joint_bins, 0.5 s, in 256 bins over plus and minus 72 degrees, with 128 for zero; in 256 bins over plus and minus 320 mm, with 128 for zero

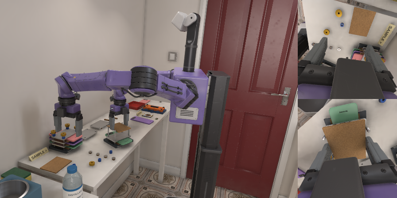R joints 90 0 86 88 -57 -104 -23, 398 118 99, 0 0 -100, 59 81 0, 86. L joints 128 55 44 85 -39 -95 126, 549 390 167, 0 0 -100, 98 -19 0, 94. Torso joints 738. Base. Camera 123 1192 566, 11 -96 -27, -99 -13 6

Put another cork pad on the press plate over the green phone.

121 127 123 126 118 135 124 220 128 128 128 128 128 128 128 254 128 128 128 128
